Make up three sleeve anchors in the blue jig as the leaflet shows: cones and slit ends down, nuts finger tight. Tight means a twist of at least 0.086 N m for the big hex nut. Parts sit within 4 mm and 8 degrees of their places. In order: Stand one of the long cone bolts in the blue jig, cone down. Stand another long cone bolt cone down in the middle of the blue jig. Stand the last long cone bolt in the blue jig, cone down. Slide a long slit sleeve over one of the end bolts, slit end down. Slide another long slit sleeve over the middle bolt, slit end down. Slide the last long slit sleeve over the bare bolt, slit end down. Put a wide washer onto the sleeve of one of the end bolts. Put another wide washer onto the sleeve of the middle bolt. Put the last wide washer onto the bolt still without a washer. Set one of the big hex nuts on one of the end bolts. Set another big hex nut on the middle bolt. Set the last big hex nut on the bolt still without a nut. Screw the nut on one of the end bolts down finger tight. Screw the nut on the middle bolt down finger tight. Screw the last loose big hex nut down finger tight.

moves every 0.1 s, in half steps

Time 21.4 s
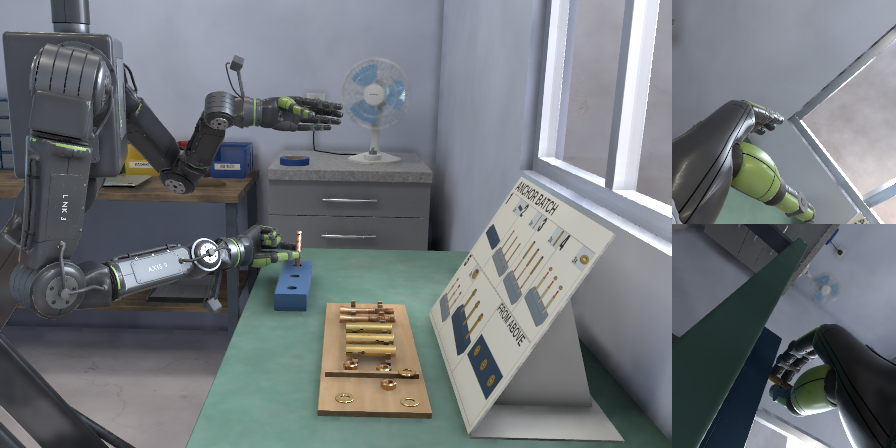C513 R484595585598502517482503598008t515535625i523559625m506558626r490543556l478541551e392587495 L497524604587509452452505413096t515512623i521394624m504394625r487393622l472396602e408566655

Rt500497500i499504500m500504500
Rt500494500i500508500m500508499r500499502l500499501
Rt500494500i500506500r500497503l501498505
Ri501502500m500504500r500499505l501498505
Rr500499503l501498504
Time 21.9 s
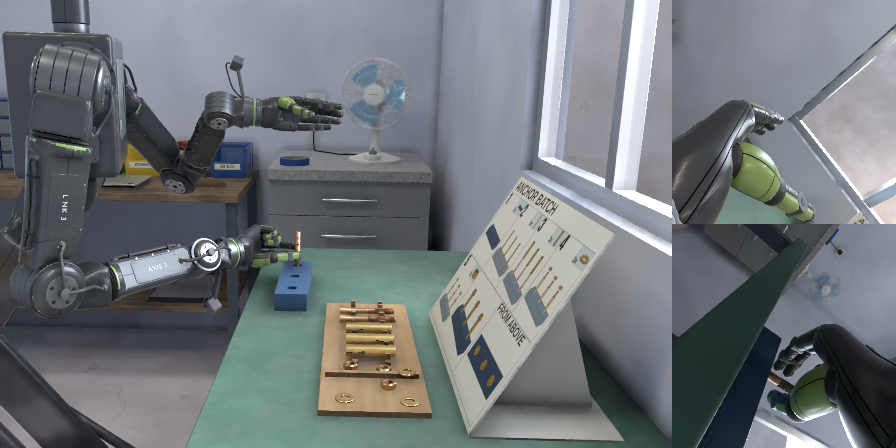C513 R484595585598502517482503598022t515529624i523565625m506566626r490541560l479539555e392587495 L497524604587509452452505413096t515512623i521394624m504394625r487393622l472396602e408566655

Rm500499500r500500502l500500504
Rr500500502
R490496498r500500502l500500503
R472488495r500500502
R464472489500502504500r500500502
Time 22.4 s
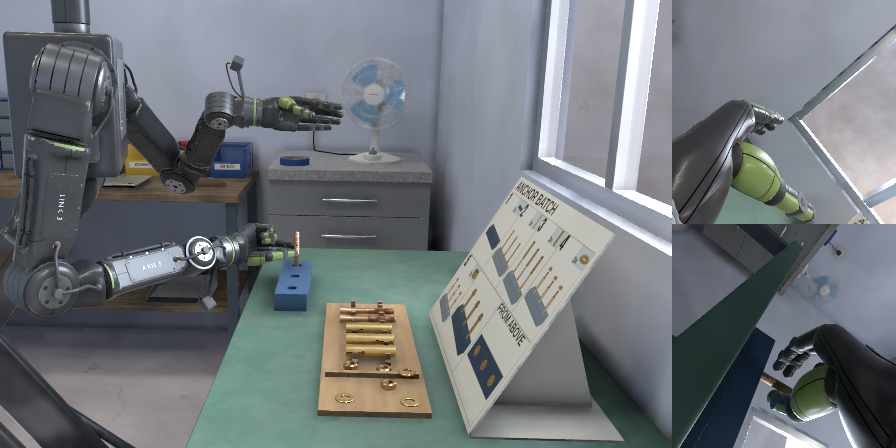C513 R481594584598503517483503598022t515528624i524565625m506565626r490541563l478539560e390586494 L497524604587509452452505413096t515512623i521394624m504394625r487393622l472396602e408566655

R472452485498502512500r500500502
R489434482499502524500r500500502
R509420480499504532500
R521418475497504536500r500499501
R527424471497504538500e594498499
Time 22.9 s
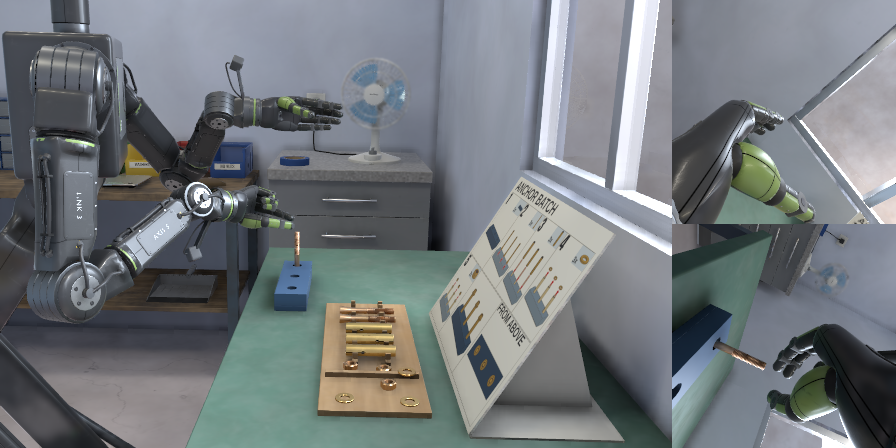C513 R481576579595528514485500599022t515528624i524565625m506565626r490540566l478539560e403586486 L497524604587509452452505413096t515512623i521394624m504394625r487393622l472396602e408566655

R531438465497504538500e588494507
R535450457497504538500e586488505
R542462449497504538500e586480495
R548474441497504538500e582474486
R552484436497504538500e573470478
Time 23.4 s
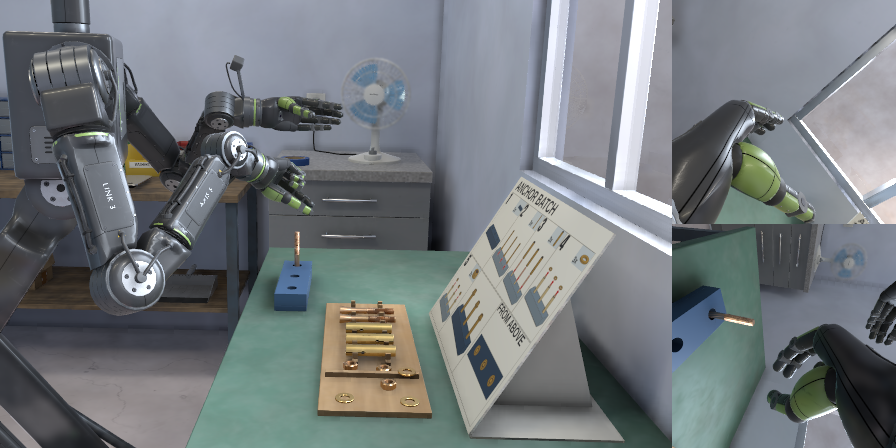C513 R491567565580560510489498599022t515528624i524565625m506565626r490540566l478539560e426582485 L497524604587509452452505413096t515512623i521394624m504394625r487393622l472396602e408566655

R554490432497504538500e565466474
R556492432497504538500e559464472
R556496432497504538500e553464476
R554502434497504538500
R552510438497504536500
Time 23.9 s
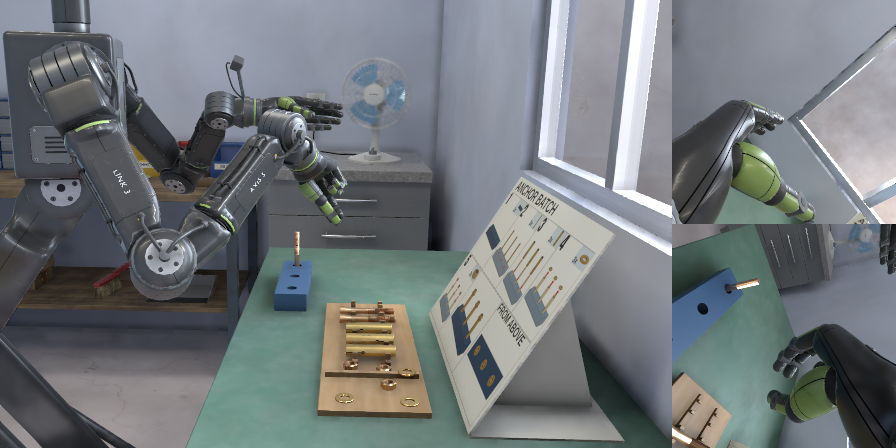C513 R506567547554584505493498600022t515528624i524565625m506565626r490540566l478539560e442572478 L497524604587509452452505413096t515512623i521394624m504394625r487393622l472396602e408566655

R548520445499504536500
R542532449499504536500
R539544455497504536500
R535556459495504536500
R531564465497504536500
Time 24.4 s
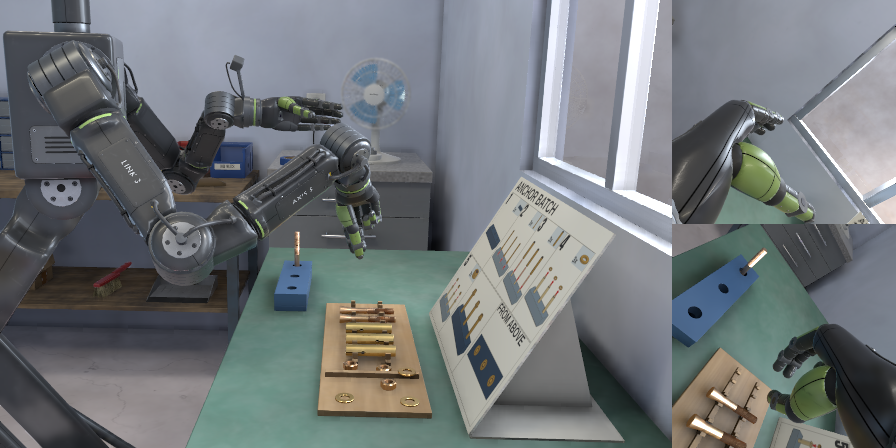C513 R516580534522598502497499600022t515528624i524565625m506565626r490540566l478539560e450566477 L497524603587510452452505413096t515512623i521394624m504394625r487393622l472396602e408566655

R527568469497504534500
R521562475497504530500
R515546482497504522500
R508526490498502512500
hold
